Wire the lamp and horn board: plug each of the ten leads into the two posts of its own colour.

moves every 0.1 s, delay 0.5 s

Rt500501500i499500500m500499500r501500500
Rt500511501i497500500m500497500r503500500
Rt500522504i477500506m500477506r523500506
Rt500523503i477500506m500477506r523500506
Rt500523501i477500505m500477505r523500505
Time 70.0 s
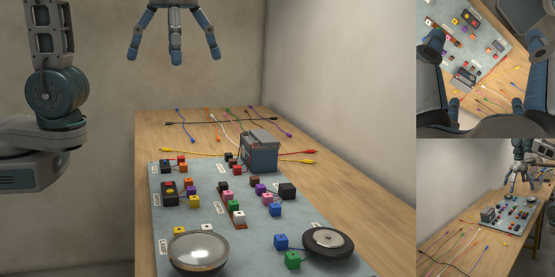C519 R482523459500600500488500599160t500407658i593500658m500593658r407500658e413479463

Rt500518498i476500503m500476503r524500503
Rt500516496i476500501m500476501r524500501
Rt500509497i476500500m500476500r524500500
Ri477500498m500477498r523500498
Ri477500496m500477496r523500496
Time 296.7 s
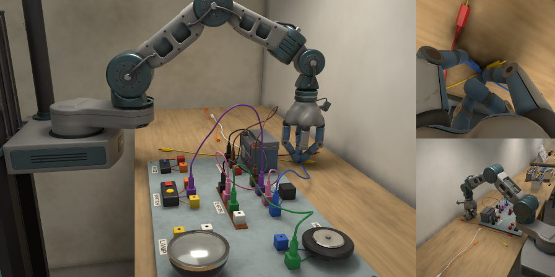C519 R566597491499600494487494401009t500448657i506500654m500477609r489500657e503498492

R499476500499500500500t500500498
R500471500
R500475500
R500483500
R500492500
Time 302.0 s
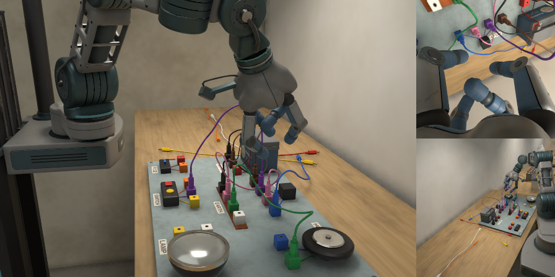C519 R534558415538582542559443557009t500449658i522500657m500477609r478500658e459492422

R500500500
R500501500
R501505501
R501512502
R502521503
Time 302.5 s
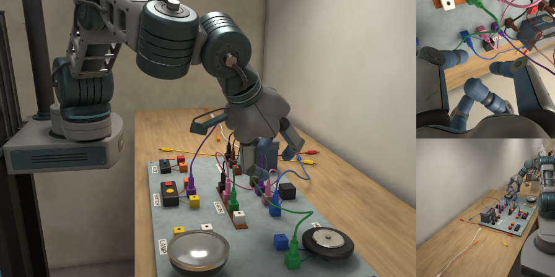C519 R532562412542577548550436558009t500449658i522500657m500477609r478500658e458497417

R503527503
R503528503
R503526503
R503519504
R504513505
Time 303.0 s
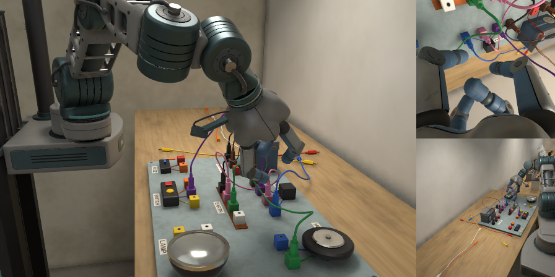C519 R533566412542577548551436558009t500449658i522500657m500477609r478500658e459497417

R505510506
R506510506
R505509506
R504507505
R503504503
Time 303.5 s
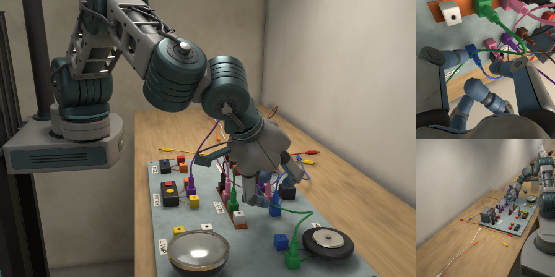C519 R534579414542577549551436558009t500449658i522500657m500477609r478500658e461499417

hold
hold
hold
Ri486500496r515500496
Ri480500490r520500490
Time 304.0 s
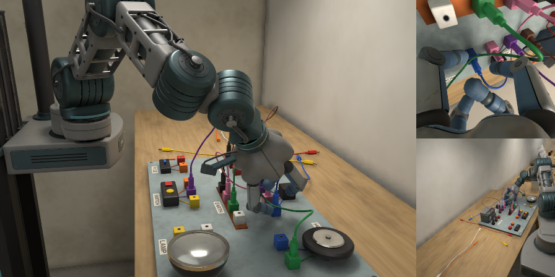C519 R537584417542577548551436558009t500449658i522500657m500477609r478500658e463500418

Ri480500489r520500489
Ri482500489r519500488
Ri484500490r516500490
hold
hold
hold
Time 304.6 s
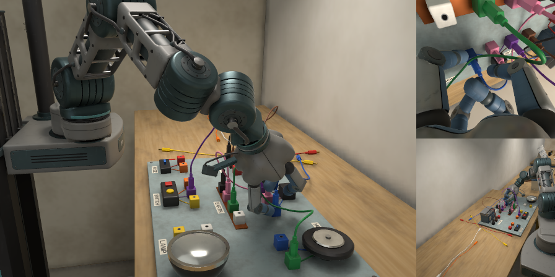C519 R537584417542577548551436558009t500448658i509500652m500477609r492500652e463500418

hold
R500493500
R500486500
R500481501
R500479502499499500500
R501476503498499501500
R502474505497499502500
R503473509494498503500e498487514
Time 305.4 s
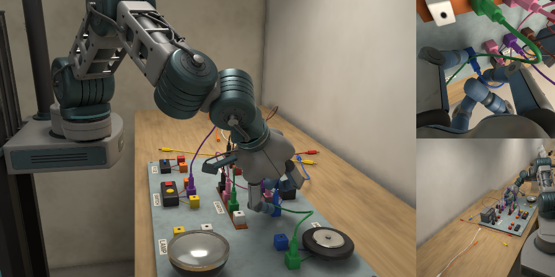C519 R537581417542577548551436558009t500448658i507500651m500477609r493500652e463499418

R504472513491497505500
R505471516490497506500
R508472519489497507500
R508474520489497507500
R508476522489496506500
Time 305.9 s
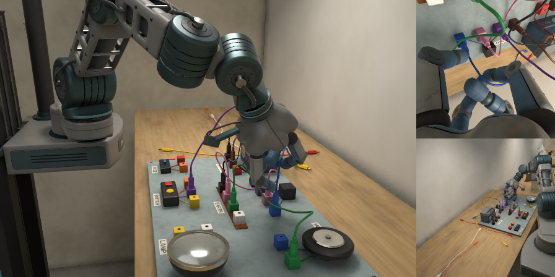C519 R538569419539581545551441562009t500448658i507500651m500477609r493500652e462493423

R509478524489496505500
R510479526489497505500
R511481527490497505500
R511484528490497504500
R512486528491498503500
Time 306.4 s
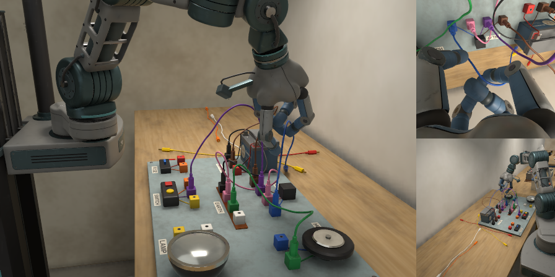C519 R541555428527592529553460575009t500448658i507500651m500477609r493500652e464485437

R511487530491498502500
R513488531491497502500
R513491531492497503500
R513495531493497503500
R513499531494497504500
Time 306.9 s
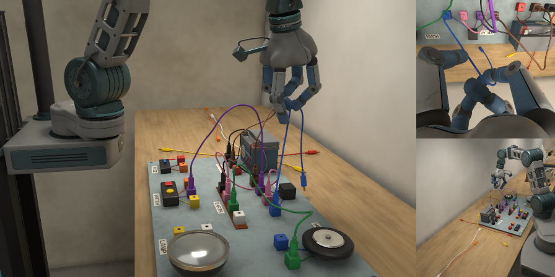C519 R546546442518597513552479583009t500448658i507500651m500477609r493500652e467481451

R513503531495496504500
R513507531496496504500
R513511529497496504500
R512515527498496505500
R511518525500497505500
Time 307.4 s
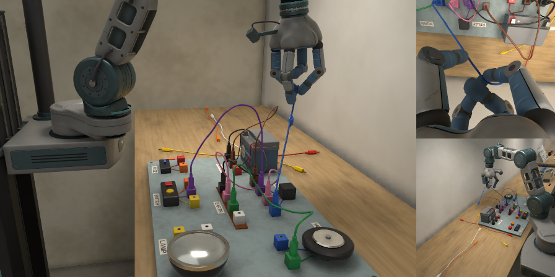C519 R552542456514599502548491587009t500448658i507500651m500477609r493500652e471480461

R511520524501497504500
R509523520501497503500
R507525516500498502500
R505526512500498502500
R504526509
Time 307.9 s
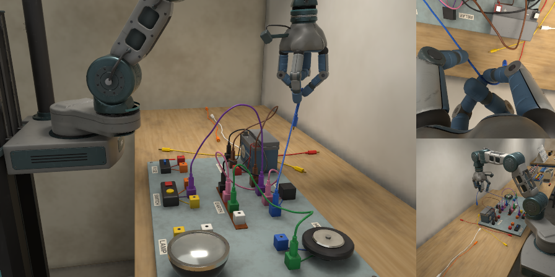C519 R559548472504600499542499591009t500448658i507500651m500477609r493500652e484485474

R503526506e506508498
R502526504
R500526500
R499527499
R498525497
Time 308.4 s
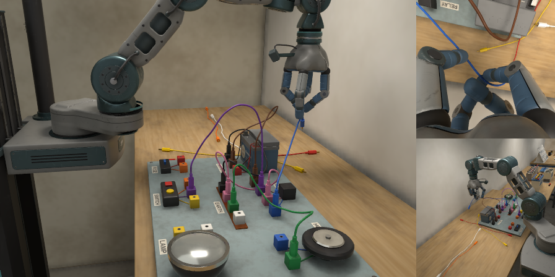C519 R562561480500600499539501592010t500448658i507500651m500477609r493500652e491490478

R498523495
R497521493
R497521492
R496521492
R496520492
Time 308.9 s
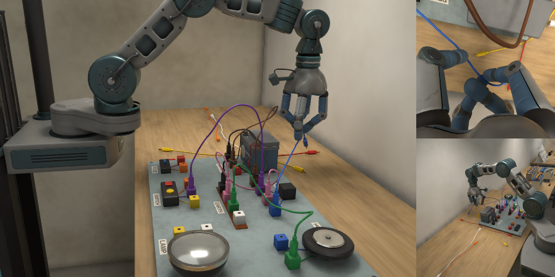C519 R562575481500600499538501592009t500448658i507500651m500477609r493500652e493493476

R497518493
R498514494
R499508497
hold
R500500500
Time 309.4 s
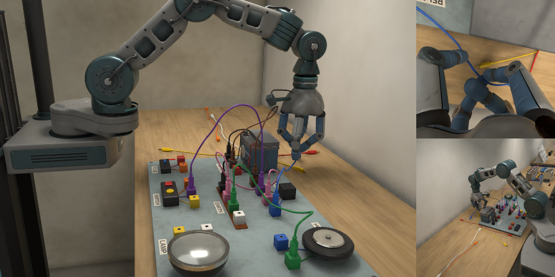C519 R561587477500600499538501592009t500448658i507500651m500477609r493500652e494495474

hold
Ri507500505r492500505
Ri515500506r485500506
hold
hold
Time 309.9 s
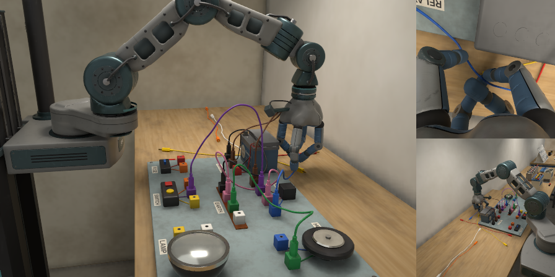C519 R560591475500600499539501592009t500448658i507500651m500477609r493500652e494496473

hold
Rr498500500
hold
hold
hold
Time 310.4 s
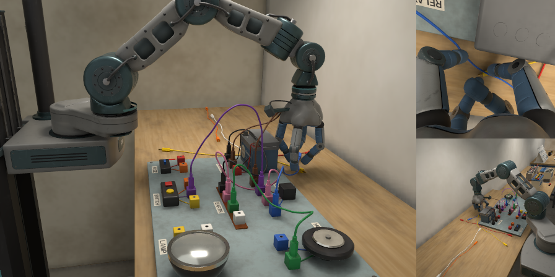C519 R560591475500600499539501592009t500448658i520500657m500477609r480500657e494496473

hold
hold
hold
hold
R500493500
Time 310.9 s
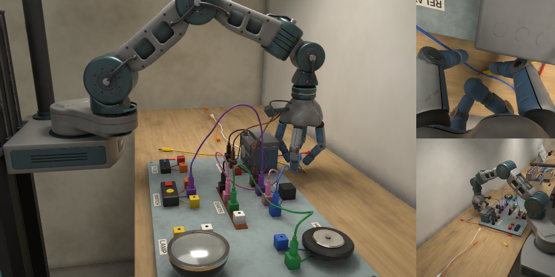C519 R560591475500600499539501592009t500448658i522500657m500477609r478500658e494496473

R500485500
R499475500
R500468500
R500464500
R500465500
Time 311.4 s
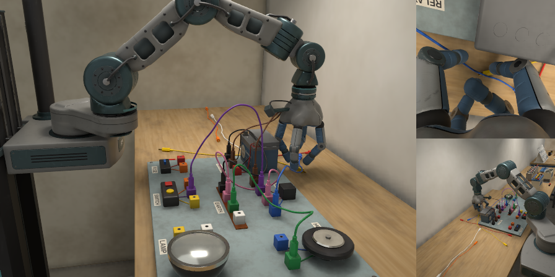C519 R560590475500600499539501592009t500448658i522500657m500477609r478500657e494496473

R500472500
R500481500
R500491500
R500498500
R500500500
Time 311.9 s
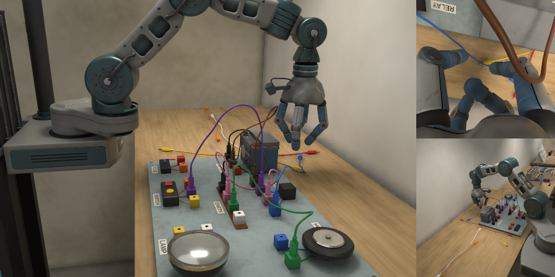C519 R560573475500600499539500592009t500448658i522500657m500477609r478500657e490490474

hold
hold
R500497500500504500500
R500493501500510499500
R501487502500518499500
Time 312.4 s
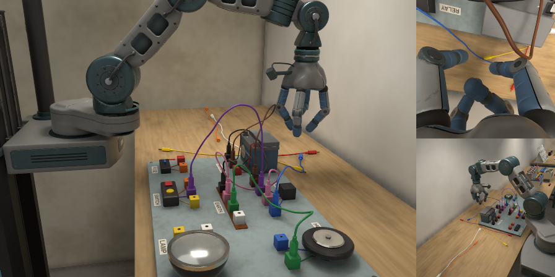C519 R560568475500600499539501592009t500448658i522500657m500477609r478500657e489489474

R501482502500525498500
R501477502500532497500
R500474503501538497500e492494503
R501475506501541497500e494496504
R503478509501542497500
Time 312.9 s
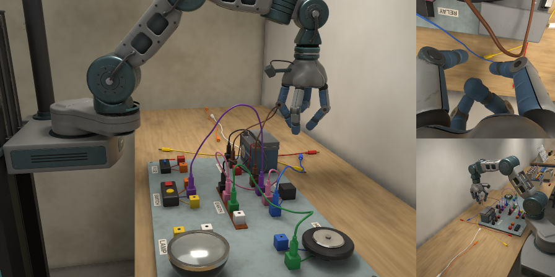C519 R560565475501600499552500586009t500448658i522500657m500477609r478500657e489488474

R505483514502542496500
R506489519502543496500
R508496522502543496500
R509503523502542496500
R507511520502542497500
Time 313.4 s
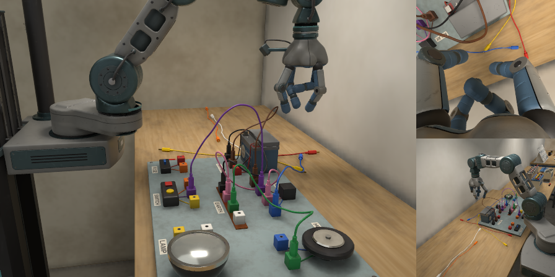C519 R561553478506600498594495533009t500448658i522500657m500477609r478500657e485485477

R505518515502543499500
R504525510502543500500
R504530507502542501500e512512504
R502533505501542501500
R502533503501542501500
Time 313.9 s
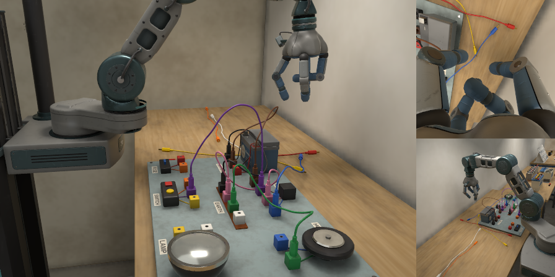C519 R565552489510599495589489456009t500448658i522500657m500477609r478500657e487485485

R502533504500541501500
R502532504499540501500
R501528503499535500500
R501522503499529500500
R500515502499521500500
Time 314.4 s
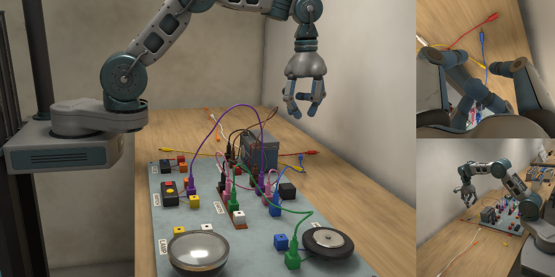C519 R567566492504600492539491408009t500448658i522500657m500477609r478500657e493490489

R501510501499513500500
R501505500500506499500
R500502500500502499500
hold
hold
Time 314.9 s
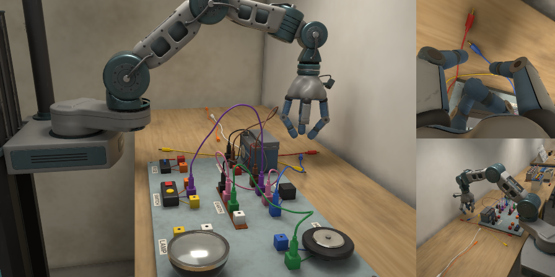C519 R567581494497599490474490404009t500448658i522500657m500477609r478500657e501497493

R500505500500499500500
R500512500500498500500
R500520500500498501500
R500523500500497500500
R500521500
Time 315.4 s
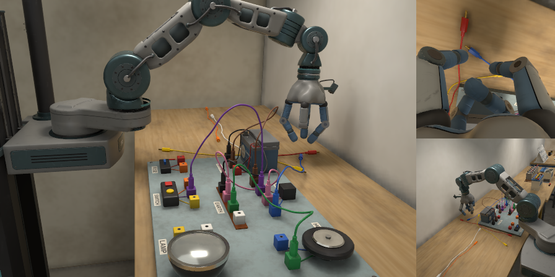C519 R567583494497599490469489406009t500448658i522500657m500477609r478500657e501497493

R499515500
R499512500500499500500
R500510500
R500506500
hold
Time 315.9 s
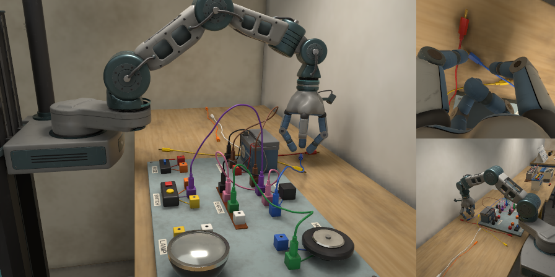C519 R567592494497599490473489404009t500448658i522500657m500477609r478500657e503500493

R500502499
hold
hold
hold
Rt500499500
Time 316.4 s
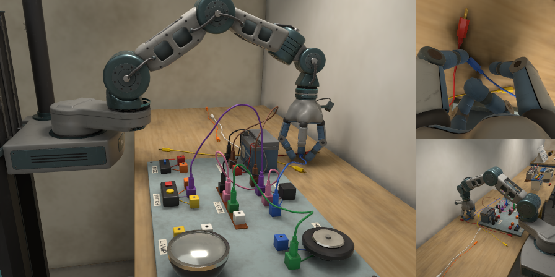C519 R567596494497599490473490404009t500449657i522500657m500477609r478500657e504502493

hold
Ri491500500r509500500
Rt500499501
Ri490500500r510500500
Ri491500498r509500498
hold
Rt500500501
hold
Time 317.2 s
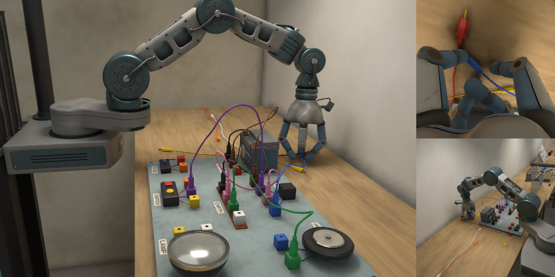C519 R567596494497599490473490404009t500448657i518500658m500477609r482500658e504502493

hold
Rt500500499
hold
Rt500500498
hold
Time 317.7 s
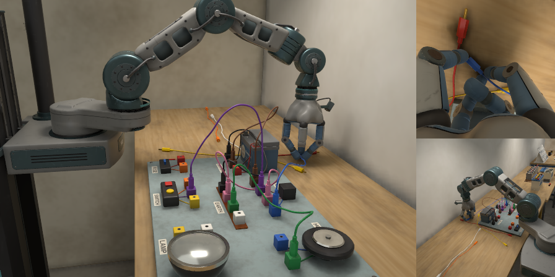C519 R567596494498600490473490404009t500448658i510500657m500477609r490500657e504502492

hold
Rt500500501
R500499500t500500502
R500493500t500500503e498501498
R500486500t500500503
R500478499
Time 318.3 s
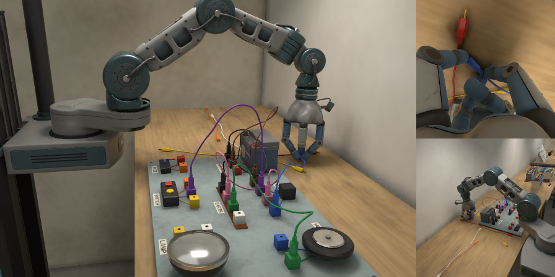C519 R567597494497599490473490404009t500448656i510500657m500477609r490500657e504502493

R500474501t500500499
R500477501
R500484500t500500498
R500493499
hold
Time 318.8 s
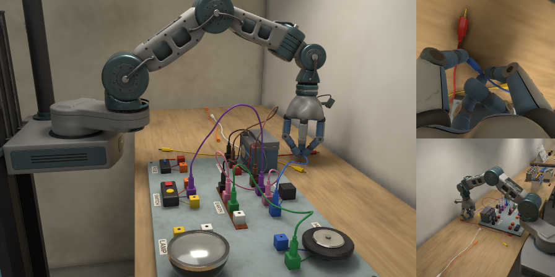C519 R567591494497599490473489404010t500448660i510500657m500477609r490500657e502500492

R500500500
hold
hold
Rt500517500
Rt500519502
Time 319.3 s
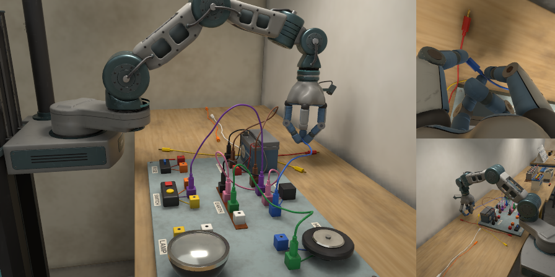C519 R567584494497599490473489404009t500448657i510500657m500477609r490500657e501498492

Rt500518502
Rt500521499
hold
Rt500513497
Rt500510497
hold
Rt500503498
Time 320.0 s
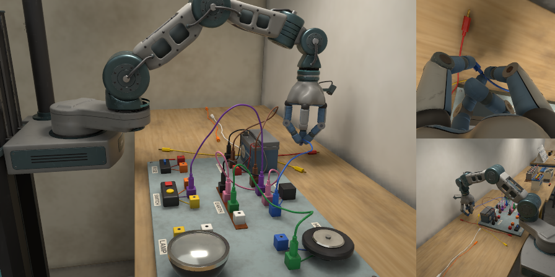C519 R567584494497599490473489404000t500468660i510500657m500477609r490500657e501498492

Rt500497500
Rt500492501
Rt500488502
Rt500495501
Rt500501500
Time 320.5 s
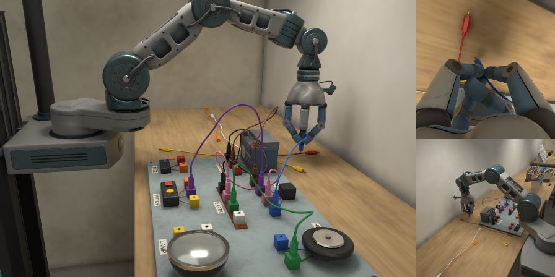C519 R567584494497599490473489404000t500485656i510500657m500477609r490500657e501498492

Rt500504500
Rt500503500
Rt500502500
hold
hold
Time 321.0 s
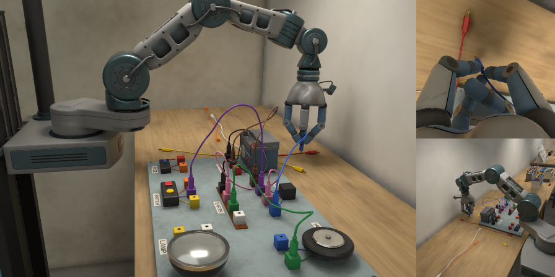C519 R567584494497599490473489404000t500476657i510500657m500477609r490500657e501498492

hold
hold
R499493498501497500500
R497485496501493500500
R495474492502488499500
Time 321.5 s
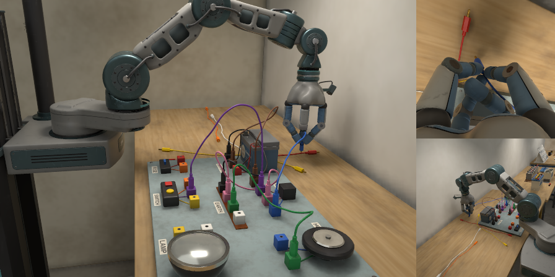C519 R567584494497599490473489404000t500480657i510500657m500477609r490500657e501498492

R493465489503483499500
R491454485504477498500
R488447481504472498500
R484448474503468498500
R480454466502466499500
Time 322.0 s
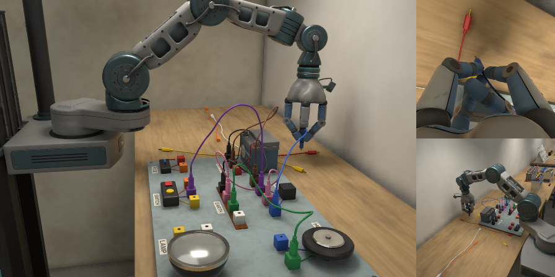C519 R566580493498600491480490402000t500480657i510500657m500477609r490500657e498495490

R475468457501466500500
R471480451500467501500
R468491448499469502500
R468497447499470503500
R468500446499470503500e476497471
